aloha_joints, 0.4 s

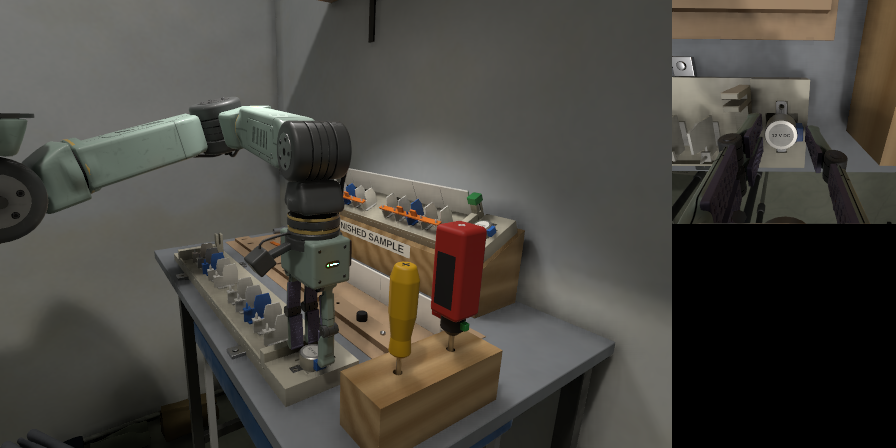R joints -15 104 88 116 77 85 83, 538 -306 56, 0 0 -100, -7 -100 0, 44. Torso joints 618. Base. Camera 276 -690 339, 59 76 -26, 79 -61 1
[-0.253, 1.816, 1.540, 2.023, 1.339, 1.491, 1.447, 0.37, 0.618, 0.000, 0.000, 0.000]

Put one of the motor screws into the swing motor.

[-0.251, 1.880, 1.421, 1.913, 1.231, 1.600, 1.588, 0.14, 0.618, 0.000, 0.000, 0.000]
